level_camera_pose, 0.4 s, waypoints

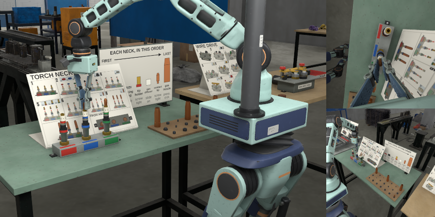R -292 411 1494, 0 100 0, -92 0 39, 11. Base. Camera 586, 0 28 96, 100 0 0
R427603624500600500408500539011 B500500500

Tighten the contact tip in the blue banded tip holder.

R427602623500600500445500584000
